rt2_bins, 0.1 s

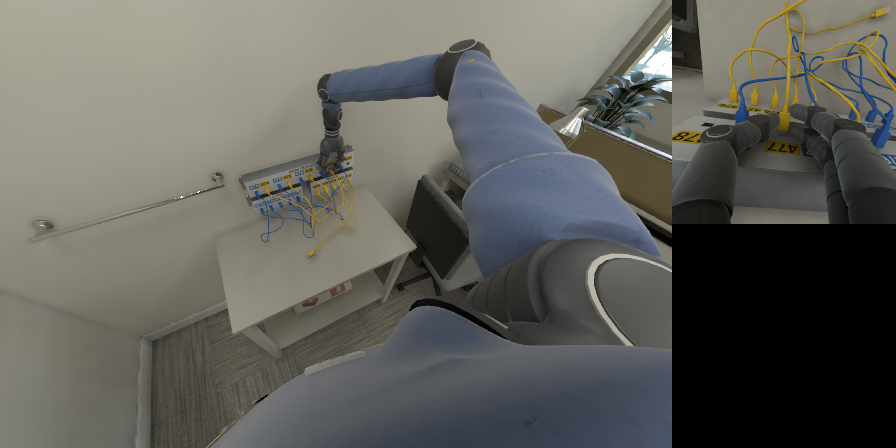R 913 -417 250, 0 3 -100, -9 100 3, 10, tips 0 -16 176, 15 16 178, -15 15 178. Base. Head -27 51. Camera 126 -43 923, 56 -28 -78, -45 -89 0

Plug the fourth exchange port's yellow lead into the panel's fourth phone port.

0 129 128 128 128 128 128 255 128 129 128 128 127 127 128 127 127 128 128 128 128 128
